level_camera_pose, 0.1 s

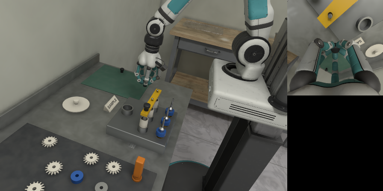R 81 475 851, -1 100 1, -93 -1 37, 19, tips 0 -16 144, 16 -4 146, 10 15 146, -11 15 146, -16 -5 146. Base. Camera 638, 8 54 84, 99 -15 0
R520619463499600501407499537019t500500500i500500500m500500500r500500500l500500500 B500500500

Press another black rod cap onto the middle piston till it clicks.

R522614451500600500407500537035t500532473i454515451m471462450r529461450l546514450
